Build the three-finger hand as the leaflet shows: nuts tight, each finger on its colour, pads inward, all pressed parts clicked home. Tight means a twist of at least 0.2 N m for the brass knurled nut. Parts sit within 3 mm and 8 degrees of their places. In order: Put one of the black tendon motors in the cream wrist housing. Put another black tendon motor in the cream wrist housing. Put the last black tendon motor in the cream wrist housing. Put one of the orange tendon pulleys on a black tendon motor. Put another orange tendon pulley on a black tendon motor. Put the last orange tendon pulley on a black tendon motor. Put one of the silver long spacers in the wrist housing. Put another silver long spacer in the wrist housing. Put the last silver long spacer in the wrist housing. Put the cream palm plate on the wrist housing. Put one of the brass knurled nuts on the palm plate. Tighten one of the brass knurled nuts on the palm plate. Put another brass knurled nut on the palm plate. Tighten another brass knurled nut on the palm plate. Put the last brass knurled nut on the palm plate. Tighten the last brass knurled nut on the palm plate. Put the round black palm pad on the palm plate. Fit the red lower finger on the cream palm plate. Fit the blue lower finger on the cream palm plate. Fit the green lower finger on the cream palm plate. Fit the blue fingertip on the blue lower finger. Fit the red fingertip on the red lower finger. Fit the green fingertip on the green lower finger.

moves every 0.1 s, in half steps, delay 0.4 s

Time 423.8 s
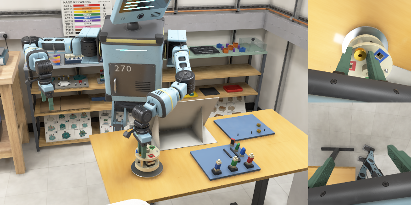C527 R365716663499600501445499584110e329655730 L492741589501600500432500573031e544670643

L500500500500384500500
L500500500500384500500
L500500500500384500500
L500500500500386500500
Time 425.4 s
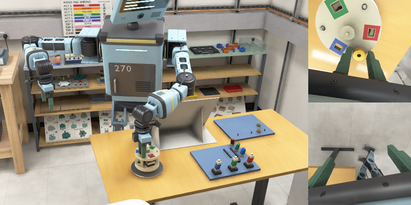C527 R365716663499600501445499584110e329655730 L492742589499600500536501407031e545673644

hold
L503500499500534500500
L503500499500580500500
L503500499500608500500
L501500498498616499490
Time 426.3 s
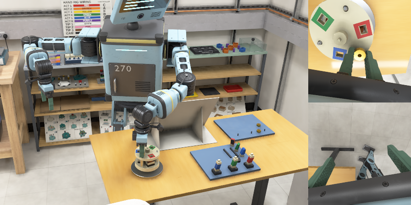C527 R365716663499600501445499584110e329655730 L492742589499600501466500406023e544672644

L501500498498616499500
L501500498500618500500
L501500498500616500500
L501500498498616499500
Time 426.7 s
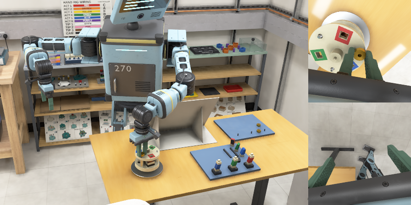C527 R365716663499600501445499584110e329655730 L492742589500600501406500465023e544672644

L501500498498618499500
L501500498498616499500
L501500498498616499500
L501500498500616500500
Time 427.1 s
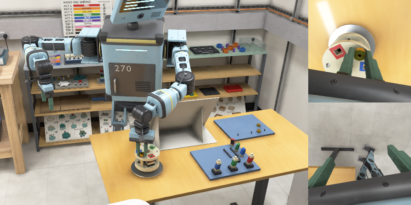C527 R365716663499600501445499584110e329655730 L492742589500600501408500539023e544671644

L501500498500594500500
L501500498498564499500
L501500498498544499500
L501500498498538499500
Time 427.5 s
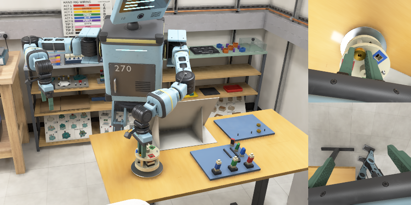C527 R365716663499600501445499584110e329655730 L492742589500600500481500598023e544670643

L501500498498538499500
L501500498498540499500
L501500498498562499500
L501500498498592499500
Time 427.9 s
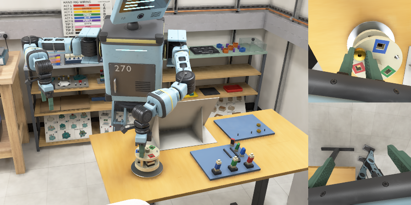C527 R365716663499600501445499584110e329655730 L492742589500600500517500599023e544670643

L501500498498610499500
L501500498498616499500
L501500498498616499500
L501500498500616500500
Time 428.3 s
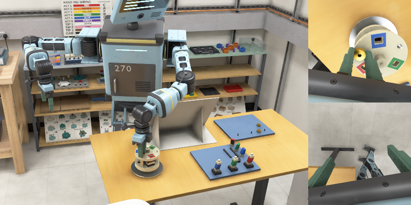C527 R365716663499600501445499584110e329655730 L492742589500600500555500583023e545670643

L501500498500616500500
L501500498498614499515
L501500498498580499509
L500500500500536500500
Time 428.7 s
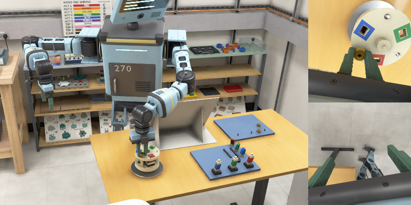C527 R365716663499600501445499584110e329655730 L492742589499600500600501502023e545670643

hold
L499500502500498500500
L500500500500464500500
L500500500500418500500
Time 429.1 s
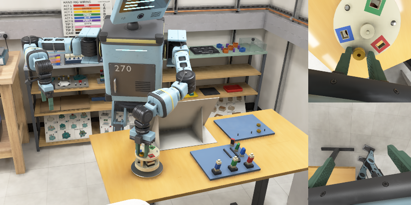C527 R365716663499600501445499584110e329655730 L492742588499600499585500447032e545669643

L500500500500392500500
L500500500500386500500
L500500500500384500500
L500500500500384500500e497494501
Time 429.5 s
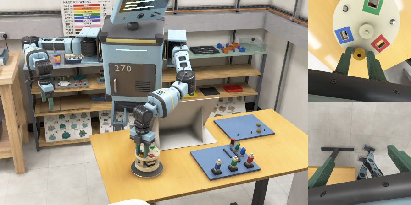C527 R365716663499600501445499584110e329655730 L492742589499600499596500473032e545669643

L500500500499384502500
L500498500499384502500
L500500500500384500500
L500500500500384500500
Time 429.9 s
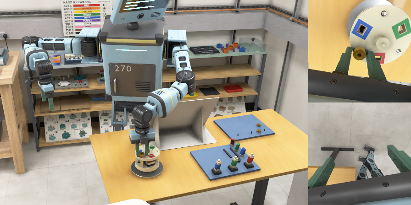C527 R365716663499600501445499584110e329655730 L492742589500600499589500546032e544669643

L500500500500384500500
L500500500500386500500
L500500500499384502500
L499500502499384502500
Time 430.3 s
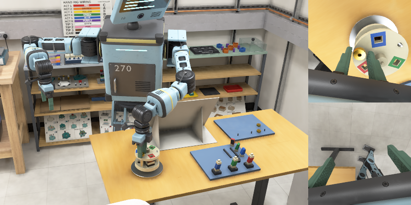C527 R365716663499600501445499584110e329655730 L492742589501600500512500599032e544669643

L500500500500386500500
L500500500500384500500
L499500502500384500500
L499500502500384500500
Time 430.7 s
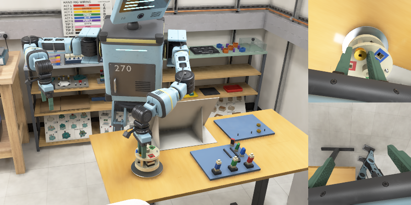C527 R365716663499600501445499584110e329655730 L492742589501600500440500580032e544670644

L500500500500384500500
L500500500500386500500
L500500500500384500500
L500500500500384500500
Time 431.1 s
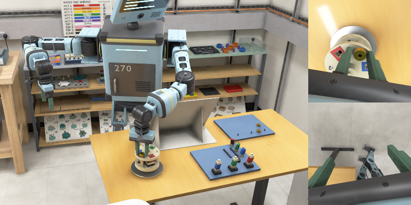C527 R365716663499600501445499584110e329655730 L492742589500600501400500496032e544671644

L500500500500384500500
L500500500500384500500
L500500500500384500500
L500500500500386500500e503496499
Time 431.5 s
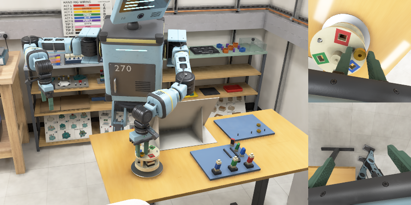C527 R365716663499600501445499584110e329655730 L492742589500600501430501428032e544672644

L500500500500420500500
L501498498500466500500
L501498498500492500500
L500500500
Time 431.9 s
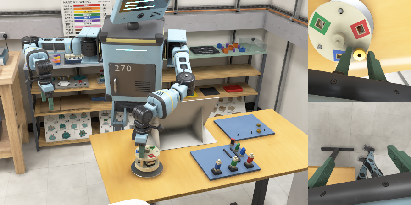C527 R365716663499600501445499584110e329655730 L492742589499600501510501400032e544672644

hold
L500500500500500500483
hold
hold
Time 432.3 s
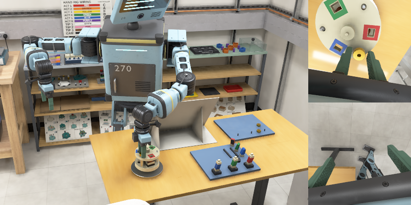C527 R365716663499600501445499584110e329655730 L492741589499600500535501406032e544672644

hold
L501500498500502500500
L501500498500536500500
L501500498500580500500
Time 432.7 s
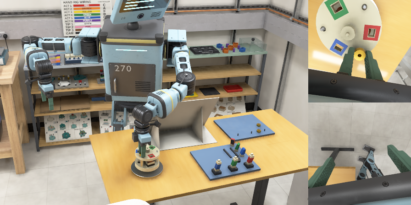C527 R365716663499600501445499584110e329655730 L492742589499600501535501406023e545672644

L501500498500608500500
L500500500500616500500
L500500500500616500500
L500500500500616500500
L500500500500616500500
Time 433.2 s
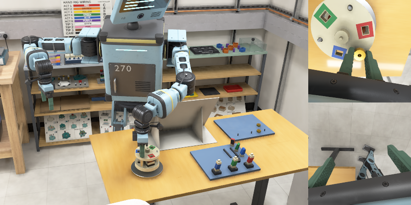C527 R365716663499600501445499584110e329655730 L492742589499600501486501401023e544672644

L500500500500616500500
L500500500500614500500
L502500501500616500500
L503500499500616500500
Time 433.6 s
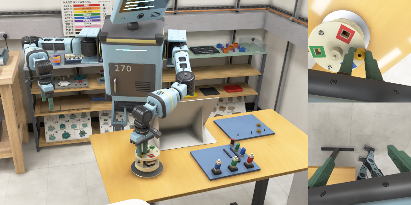C527 R365716663499600501445499584110e329655730 L492742589500600501410500456023e544671644

L503500499500616500500
L503500499500616500500
L503500499500616500500
L503500499500594500500
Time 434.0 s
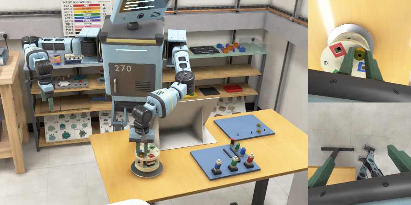C527 R365716663499600501445499584110e329655730 L492742589500600501405500530023e544670643

L503500499498562499500
L503500499498542499500
L503500499500538500500
L503500499500538500500
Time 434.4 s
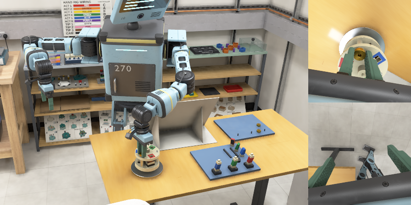C527 R365716663499600501445499584110e329655730 L492742589500600500460500592023e544670643

L503500499498540499500
L503500499498560499500
L503500499498590499500
L501500498498610499500
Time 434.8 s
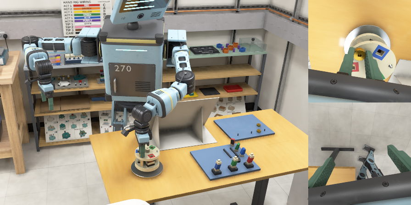C527 R365716663499600501445499584110e329655730 L492742589500600500489500599023e544670643

L501500498498616499500
L501500498498616499500
L501500498498616499500
L501500498498616499500
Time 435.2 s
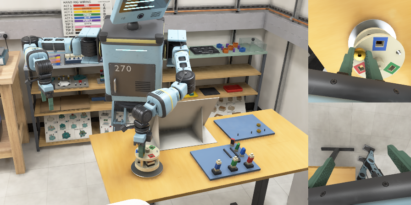C527 R365716663499600501445499584110e329655730 L492742589500600500546500589023e544670643

L501500498498616499500
L501500498498616499500
L501500498498616499514
L501500498498580499509
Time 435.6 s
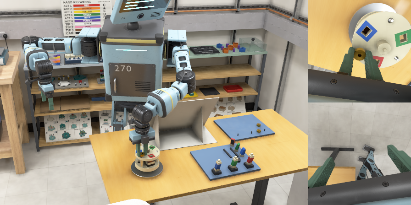C527 R365716663499600501445499584110e329655730 L492742589499600499597501523023e545669643

L500500500501534498500
L498502499501474498500
L498500499500420500500
L499500502499390502500
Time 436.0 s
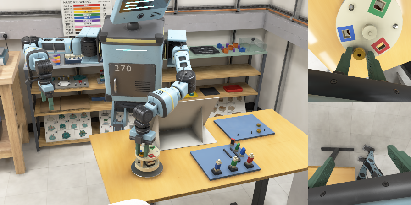C527 R365716663499600501445499584110e329655730 L492742589499600499586501449033e545669643

L502500501499384502500
L502502501500384500500
L500500500500384500500
L498500499500384500500
